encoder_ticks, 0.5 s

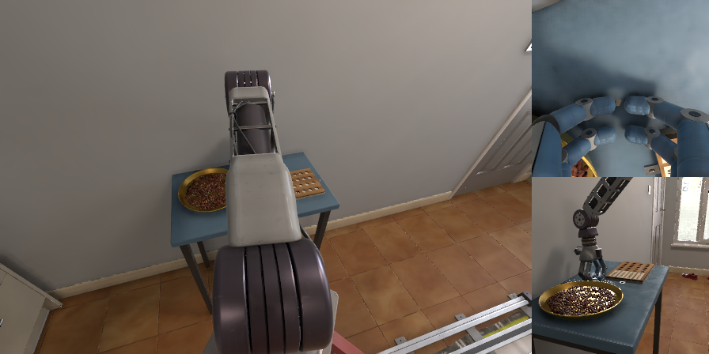R joints 62 74 62 0 51 96, 529 -603 0, -5 11 -99, -93 -37 1, 9, tips 18 -12 130, 18 12 131, -18 12 130, -18 -12 130. Torso joints 528. Head -69 42. Camera 173 112 707, 27 -70 -67, -93 -36 0
2757,2886,2750,2051,2633,3140,9,18,-12,130,18,12,131,-18,12,130,-18,-12,130,528,1267,2522

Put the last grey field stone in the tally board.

2760,2864,2807,2044,2555,3141,9,18,-13,131,18,12,131,-18,12,130,-18,-12,130,527,1268,2522
